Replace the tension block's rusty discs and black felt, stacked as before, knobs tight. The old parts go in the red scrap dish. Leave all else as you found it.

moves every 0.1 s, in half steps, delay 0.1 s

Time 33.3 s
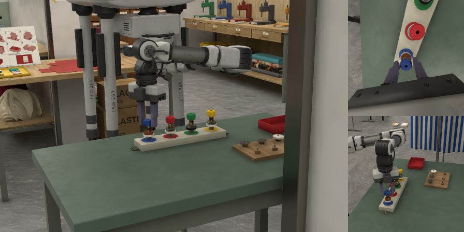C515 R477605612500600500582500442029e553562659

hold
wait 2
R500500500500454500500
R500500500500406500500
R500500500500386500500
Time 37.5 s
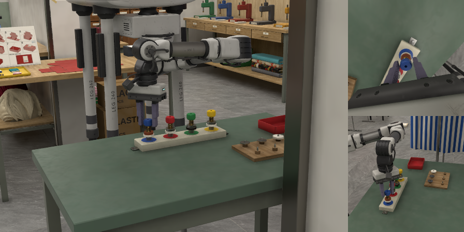C515 R477604611500600500413500550037e553554661

R500500500501614499500
R500500500500614500500
R500500500500614500500e503498503
R500500500500614500500
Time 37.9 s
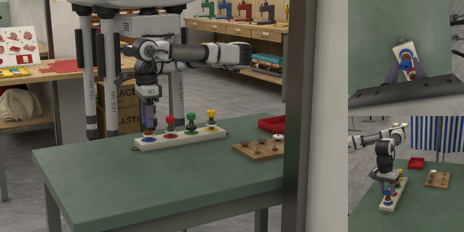C515 R477604611500600500479500598037e553559660

R500500500500614497500
R500500500501614499500e499510496
R500500500500614500500e501486504
R500500500500614500500
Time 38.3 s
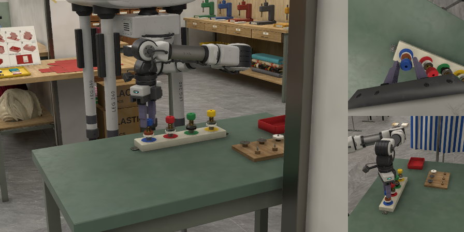C515 R477604611500600500558500581037e552560659

R500500500500614500500
R500500500500616500500e499508499
R500500500499616499500e501486504
R500500500499614499500
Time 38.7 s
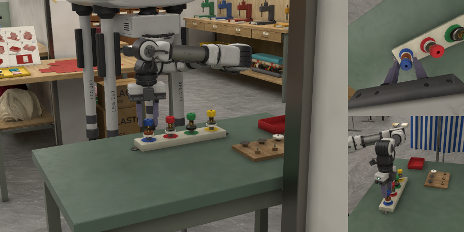C515 R477604611500600500599500511037e553560660

R500500500501606499500
R500502500501568499500
R500500500500526500500
hold
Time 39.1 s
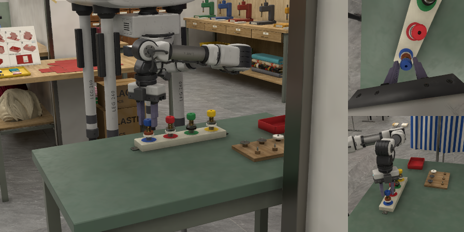C515 R477605611500600500583500444037e553560659

R500500500500500500479
hold
hold
hold
hold
